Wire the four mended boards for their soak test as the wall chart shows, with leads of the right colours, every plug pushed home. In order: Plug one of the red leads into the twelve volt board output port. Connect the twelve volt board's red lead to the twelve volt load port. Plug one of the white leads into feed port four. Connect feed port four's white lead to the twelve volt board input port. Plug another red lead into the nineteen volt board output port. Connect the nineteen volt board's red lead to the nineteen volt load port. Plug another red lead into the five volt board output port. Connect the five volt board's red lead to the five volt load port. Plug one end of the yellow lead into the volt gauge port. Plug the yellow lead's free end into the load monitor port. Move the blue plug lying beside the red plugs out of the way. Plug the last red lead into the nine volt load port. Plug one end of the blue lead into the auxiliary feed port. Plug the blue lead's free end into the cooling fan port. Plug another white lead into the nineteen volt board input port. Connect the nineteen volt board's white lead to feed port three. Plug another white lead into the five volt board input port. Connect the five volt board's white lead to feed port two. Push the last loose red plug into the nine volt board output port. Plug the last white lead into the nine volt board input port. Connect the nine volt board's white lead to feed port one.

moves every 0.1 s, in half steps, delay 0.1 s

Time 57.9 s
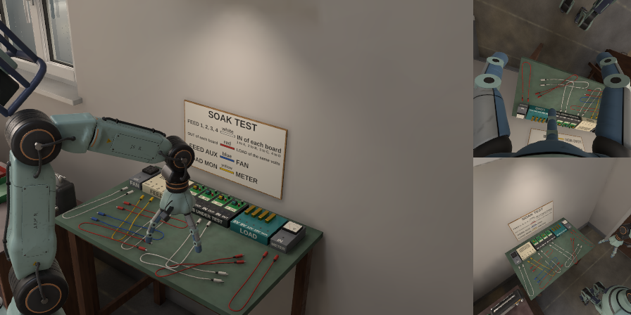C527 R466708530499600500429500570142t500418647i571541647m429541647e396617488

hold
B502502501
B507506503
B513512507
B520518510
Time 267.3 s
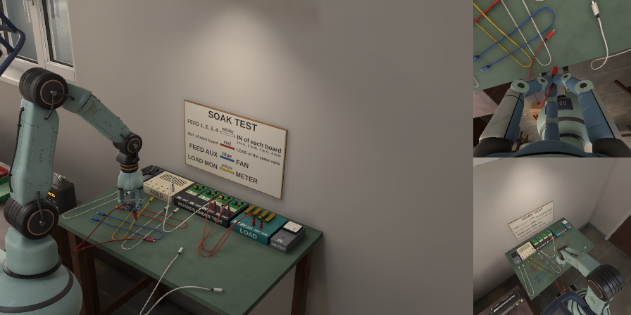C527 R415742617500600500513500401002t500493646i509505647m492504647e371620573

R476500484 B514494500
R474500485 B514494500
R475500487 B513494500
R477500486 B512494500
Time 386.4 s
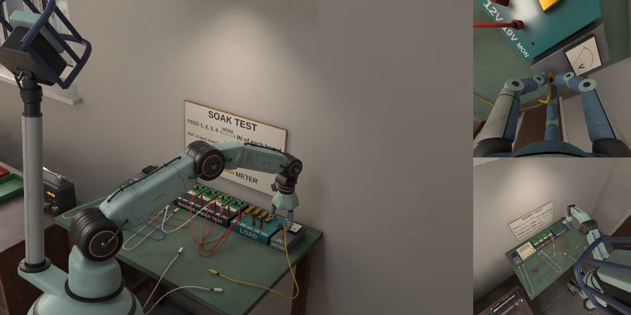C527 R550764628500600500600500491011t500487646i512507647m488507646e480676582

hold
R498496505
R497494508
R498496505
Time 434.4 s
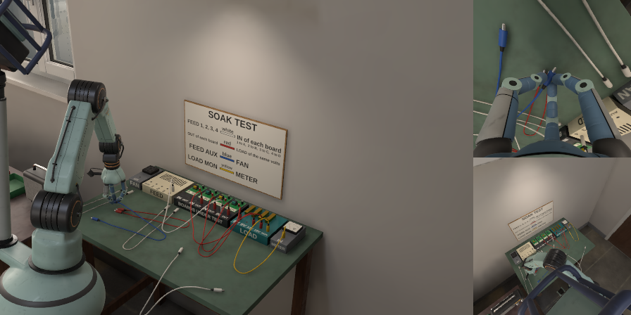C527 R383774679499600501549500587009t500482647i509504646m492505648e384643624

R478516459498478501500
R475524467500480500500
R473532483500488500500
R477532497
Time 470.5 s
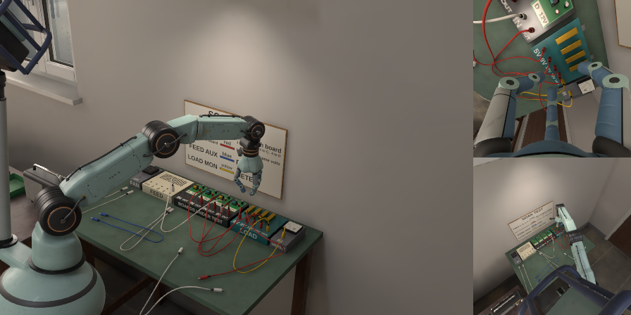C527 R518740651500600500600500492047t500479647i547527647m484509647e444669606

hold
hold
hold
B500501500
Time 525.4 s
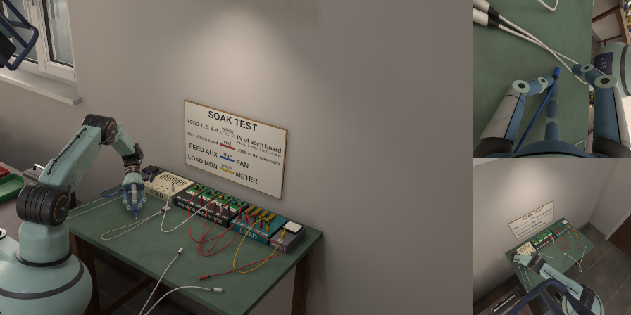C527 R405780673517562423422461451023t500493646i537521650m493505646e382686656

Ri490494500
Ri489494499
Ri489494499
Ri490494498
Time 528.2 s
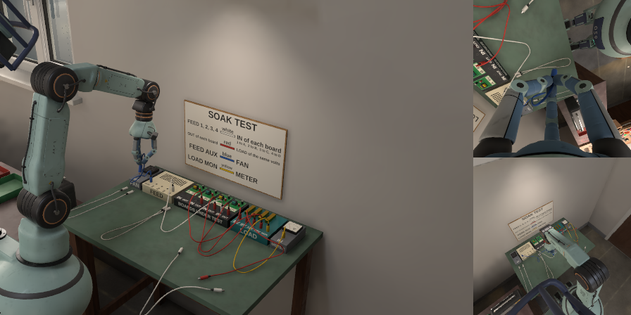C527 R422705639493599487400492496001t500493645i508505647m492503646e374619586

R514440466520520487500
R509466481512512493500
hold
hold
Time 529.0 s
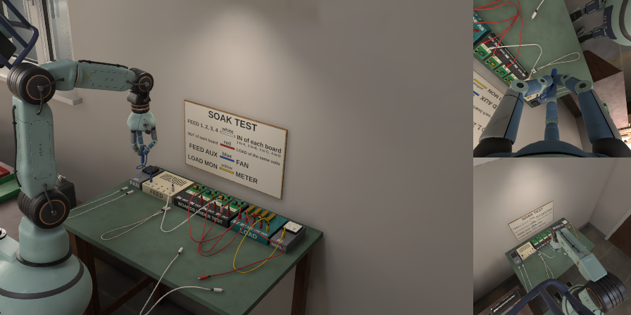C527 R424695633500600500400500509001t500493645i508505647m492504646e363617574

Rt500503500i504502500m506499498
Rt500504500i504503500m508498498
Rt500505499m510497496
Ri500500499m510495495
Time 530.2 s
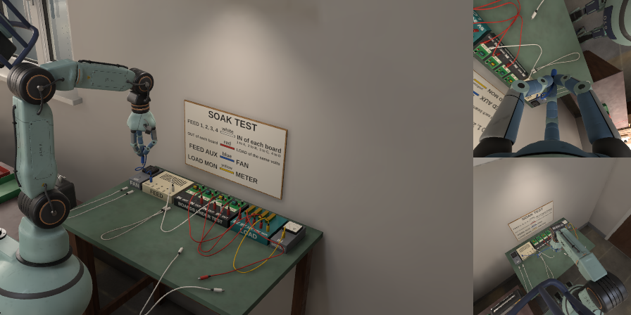C527 R424695633500600500400500509002t500493646i508507649m492504646e363617574

Ri502501499m507497497
Rt500503499i504500499m509496496
Ri505499499m510495495
Rt500504499i503498498m504498498
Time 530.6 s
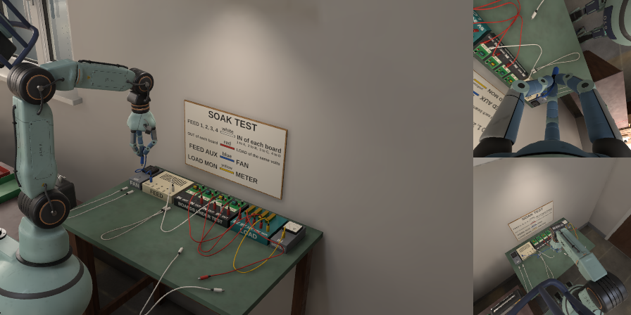C527 R424695633500600500400500509002t500494646i512507648m495504646e363617574

Rt500502499i499497498m500499500
Rt500501499i494496498m499499500
Ri491497500m499499500
Rt500501500
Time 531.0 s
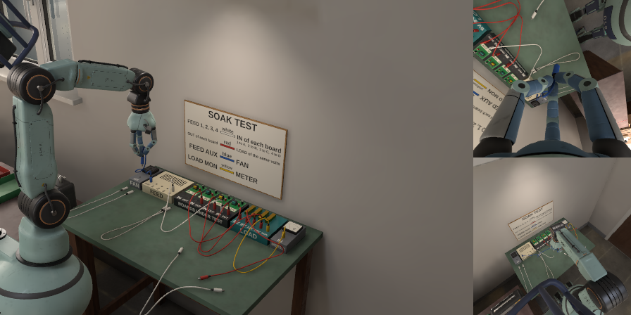C527 R424695633500600500400500509003t500493646i513505647m495505646e363617574

Ri490499499
Ri487498496
hold
Rt500503497
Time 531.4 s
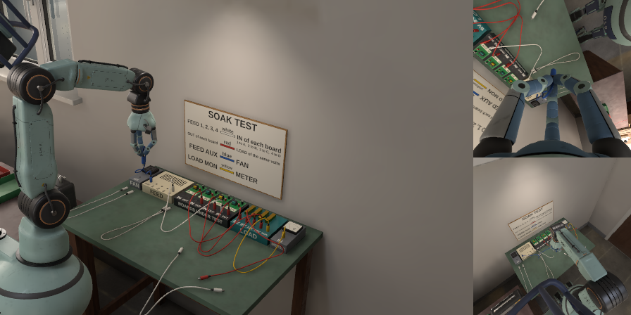C527 R424695633500600500400500509002t500492647i508506649m492505647e363617574

Rt500503498i490498496
Rt500502499i489498496m506496497
hold
Rm505498497
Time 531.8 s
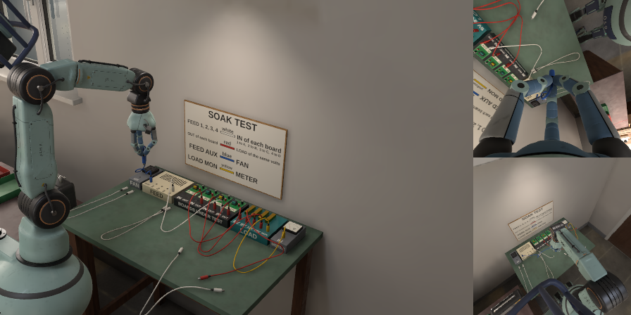C527 R424695633500600500400500509002t500492647i506505649m491504647e363617574

Ri489498495m504499498
hold
Ri489498495
hold
Ri489498495
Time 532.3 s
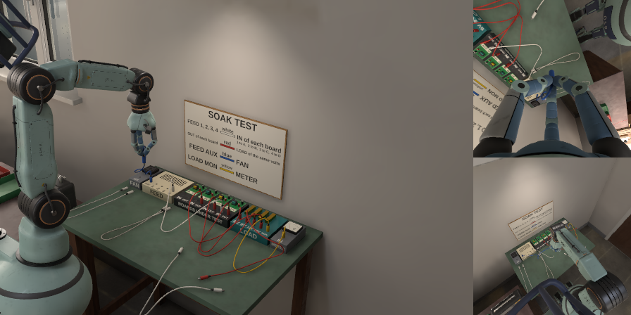C527 R424695633500600500400500509002t500492647i505506649m490505647e363617574

R497504503500502500500i489498495
R480520515500514500500i488498495
R460542528500530500500
R446556543500544500500
R441566551502556499500
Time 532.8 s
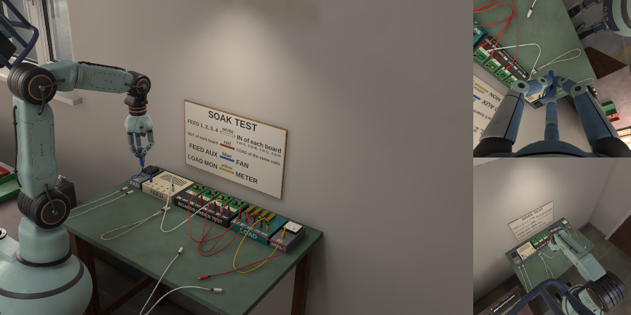C527 R420700636500600500402500520002t500492646i504506649m489505648e364617573

R442568558503562501500
R444570563503564501500i489498495
R451568564501564502500i488498495
R456566569501568502500
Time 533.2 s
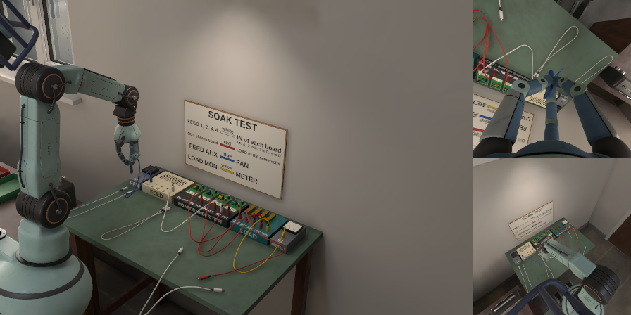C527 R407715648501600500420501561002t500493646i503506649m488505648e368617579

R463562577503568501500
R469558585503570501500
R479548587503570501500
R487538591503572501500
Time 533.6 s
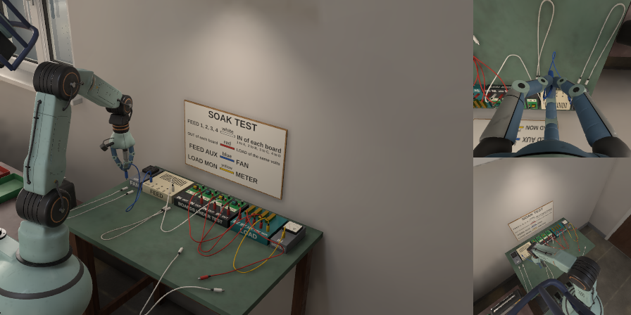C527 R399728665500600499461501592002t500493646i502506649m487505648e374622595

R496526591503572501500
R501520593503572501500
R505516592503570501500
R507514593502572499500
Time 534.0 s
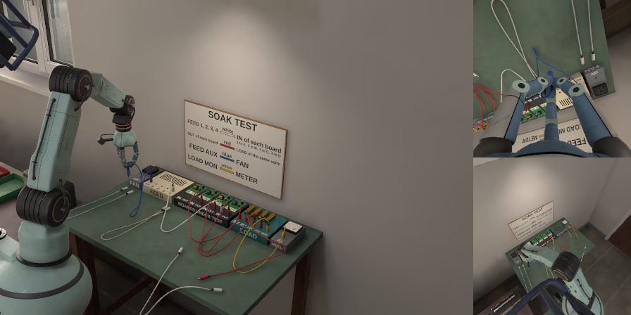C527 R397735685500600499514501599002t500493646i502506649m487505648e378630612

R505514592502572499500
R502514591502570499500
R502514591502572499500
R501518589502572499500
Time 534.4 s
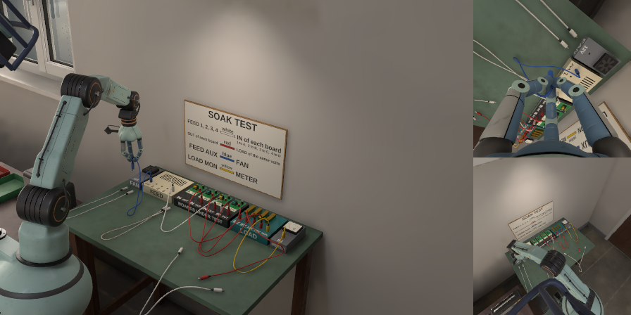C527 R398738705500600499563501577002t500493646i502505649m487505648e380641628

R500524587504570500500
R498532581504570500500
R500548565502572499500
R500566550502570499500
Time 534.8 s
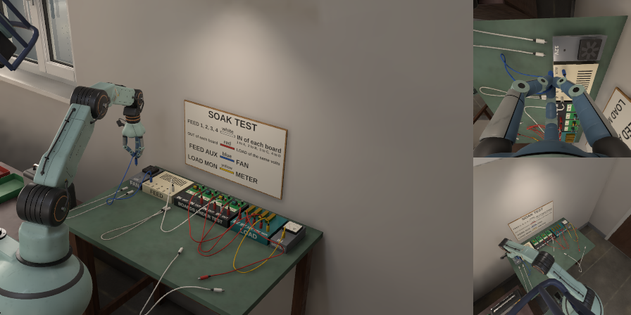C527 R398743724500600500594500534002t500493646i502505649m487505648e381657642

R501572528502552499500
R501564508502534499500
R502538499502516499500
hold
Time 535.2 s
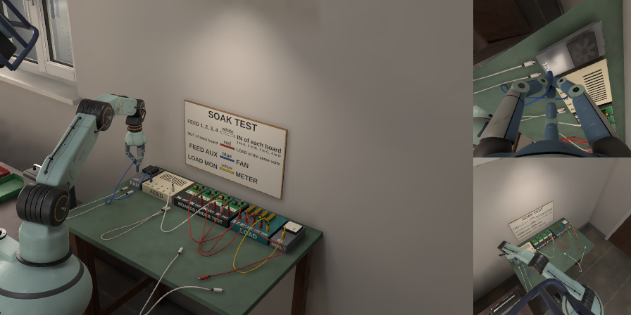C527 R398758731500600499600500493002t500493646i502505649m487505648e381670650

R500500500
hold
hold
hold
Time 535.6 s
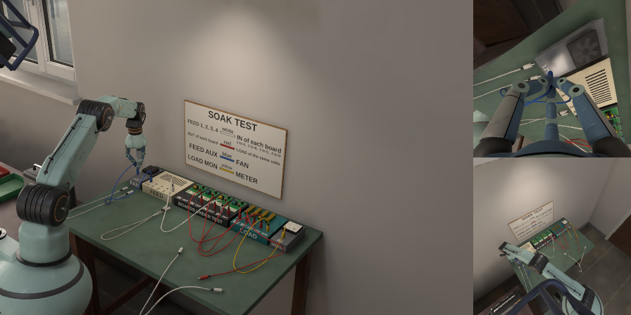C527 R398759731500600500600500492002t500493646i502506649m487505648e381670650

Ri504499499
Ri507500500
Ri507500500
Ri502498498
Ri499498497
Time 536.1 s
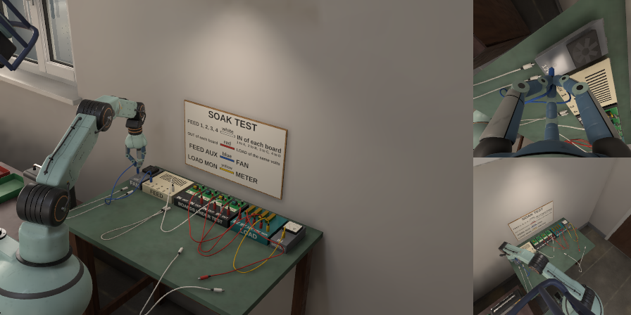C527 R398759731500600500600500492003t500493646i507506649m489505648e381670650

Ri498497497
Ri498498498
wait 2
R502506504
R504510505
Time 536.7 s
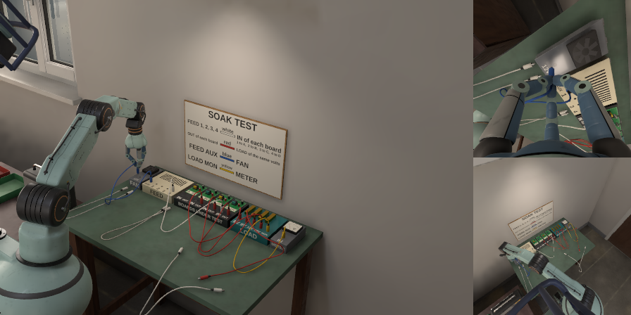C527 R398759731500600500600500492003t500493646i507505647m489505648e381670650

hold
hold
hold
Ri500499500m503500498
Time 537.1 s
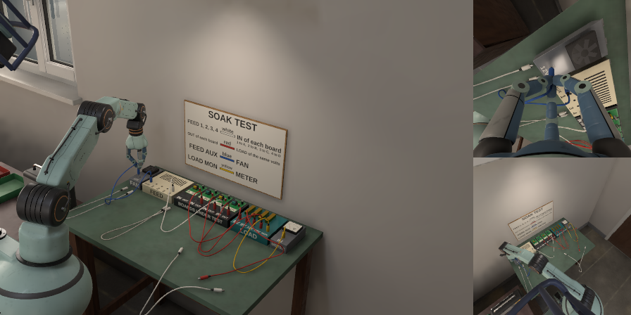C527 R399760731500600500600500492003t500493646i507505647m489505648e382671650

Ri498498499m506498498
hold
hold
hold
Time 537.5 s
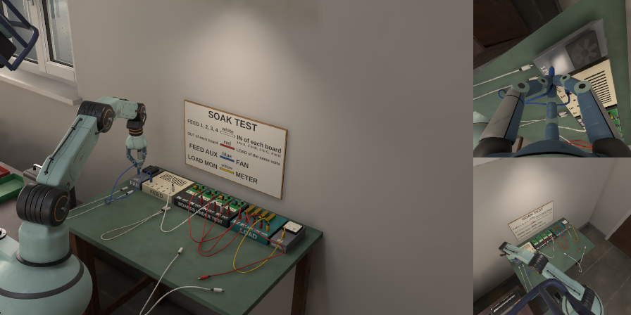C527 R399760731500600500600500492002t500493646i507505647m489505648e382671650

hold
hold
hold
hold
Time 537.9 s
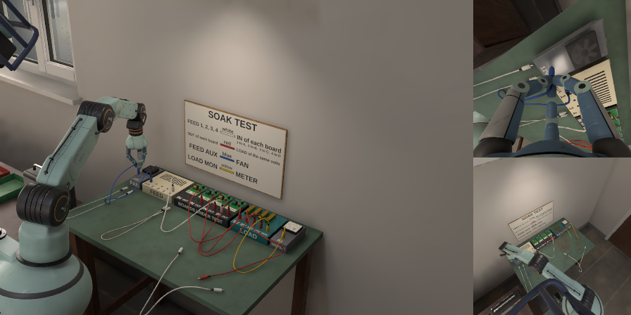C527 R399760731500600500600500492002t500493646i507505647m489505648e382671650

hold
hold
R504504500
R507508501
hold
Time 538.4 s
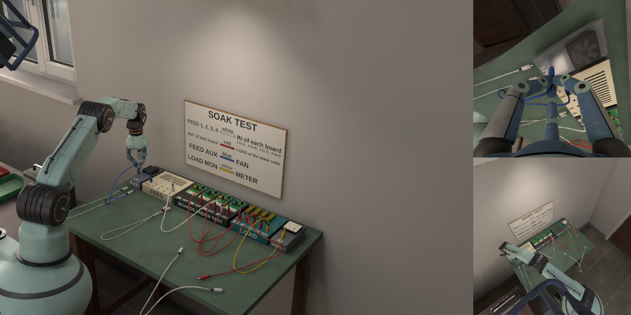C527 R399761731501600500600499492002t500493646i507505647m489505648e382672650

hold
hold
hold
R504504498
R505510496
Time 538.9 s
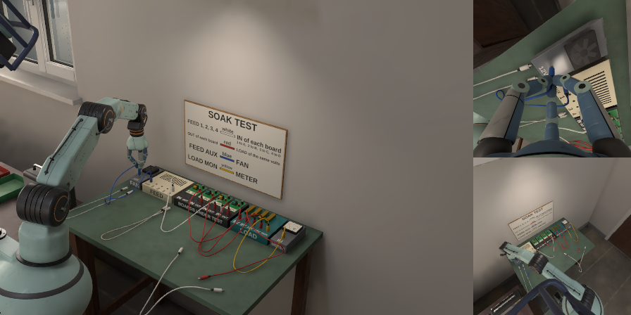C527 R400761731500600500600500492002t500493646i507505647m489505648e382672651

R503512497
R500508500
hold
hold
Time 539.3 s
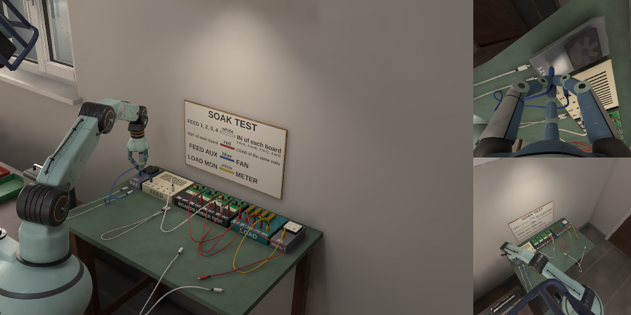C527 R400763731500600500600500492002t500493646i507505647m489505648e382673651

R497502503
R496504506
R495504509
R496502511
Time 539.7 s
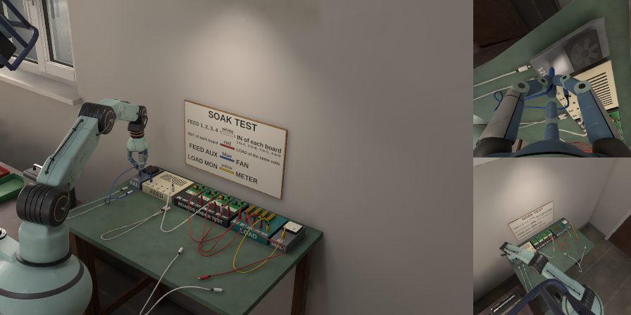C527 R400763731500600500600500492002t500493646i507505647m489505648e382673651

R496504506
R499504503
Rm507498497
Rm508497496
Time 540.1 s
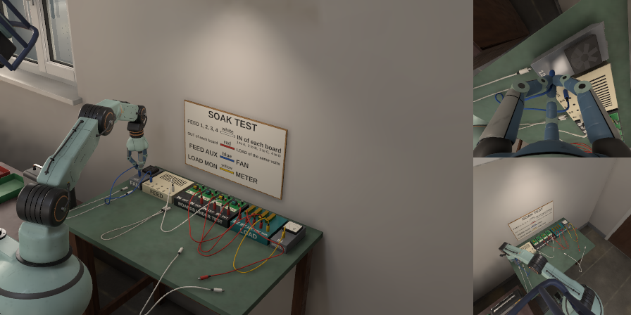C527 R399763733501600500600499492002t500493646i507505647m489505648e382675652

Rm506498497
R499508498m510497495
R499512498
R500514500m514495493
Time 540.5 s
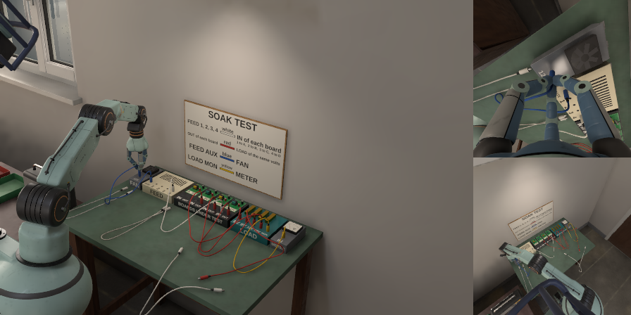C527 R399764733501600500600499492002t500493646i507505647m490505647e382675652

R500516500m515495492
R500514500i499498499m516495492
R500516500i498498497m516496491
Rt500501499i497497496
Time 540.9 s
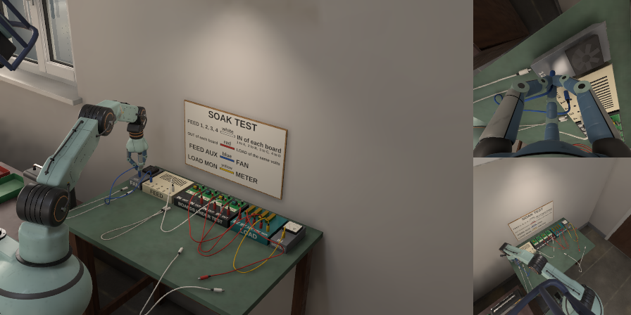C527 R399765733501600500600499492001t500493646i506504646m490505647e382675652

R500518500t500502500i496497496m516497492
Ri495496497
R502518499
R503516501
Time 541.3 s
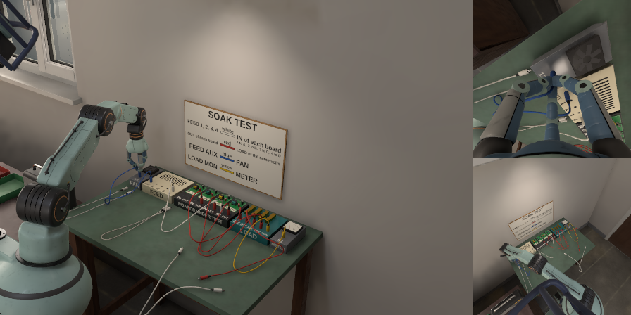C527 R399766733501600500600499492000t500495645i506503645m490506647e382676652

R500516500t500498500i499500500m508494497
R500518500t500498500i499500501m508493497
R500518500
Ri496502501m507493497
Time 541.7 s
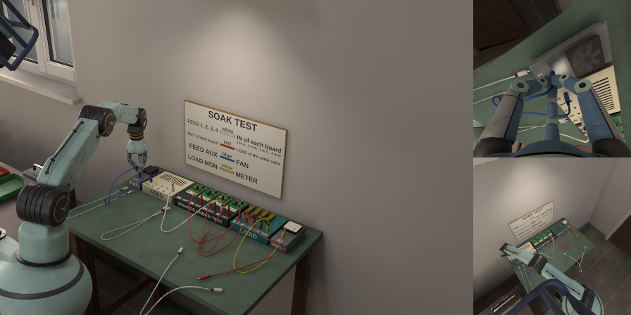C527 R399766733501600500600499492001t500492646i507502645m491505647e382676652

Rt500502500i494504501m508493497
Rt500505499i492505501m509493497
hold
R497516499
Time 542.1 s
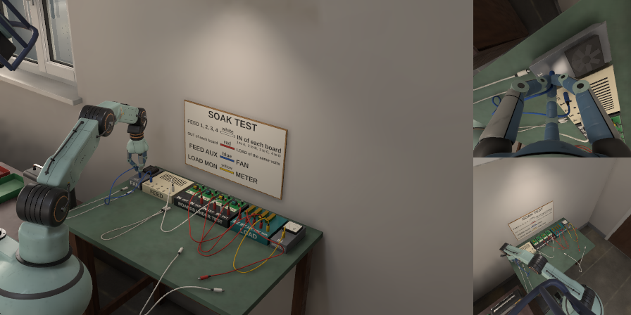C527 R399766733501600501600499492001t500492647i507501647m491504648e382676652

R499506498
R499496498
R500498500t500502498i500502498m505498496
R498500501i503505499m505498496
